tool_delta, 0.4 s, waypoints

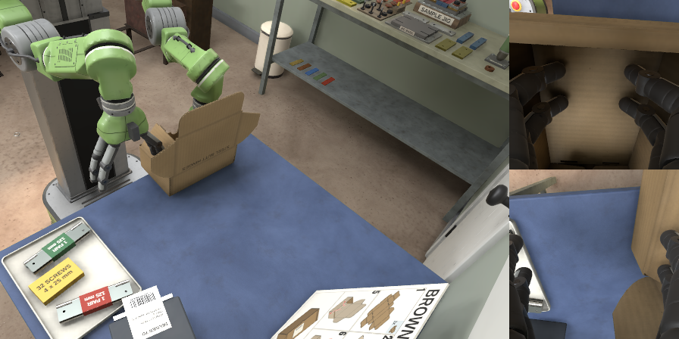R -179 598 558, 7 100 -6, 72 0 69, 126, tips 18 -74 147, 18 70 148, -18 74 146, -18 -75 147. L -36 683 714, 0 100 0, 71 0 -70, 54, tips 19 35 147, 18 -34 147, -18 -34 147, -18 34 147. Base. Camera 700, 11 71 70, 99 -16 0

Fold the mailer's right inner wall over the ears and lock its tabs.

R493516517500497501500t500503500i500503498m500498501r500503500 L501498509501501500503t500499500i500496500m500500501r500511502 B500500500
